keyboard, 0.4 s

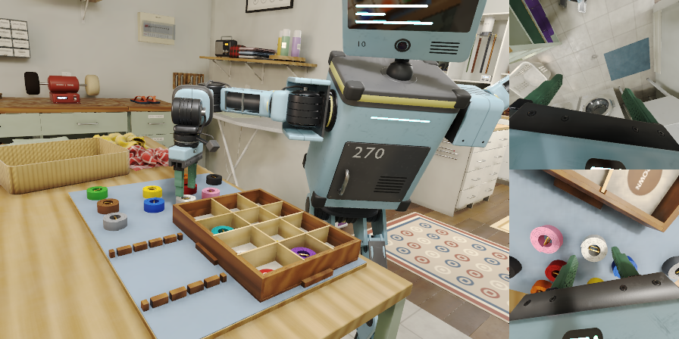R -162 334 887, 0 100 0, -26 0 -97, 62. L 779 57 720, 0 100 0, 100 0 8, 110. Base. Camera 1278, 2 29 96, 100 -8 0

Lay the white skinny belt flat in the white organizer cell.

R> f4
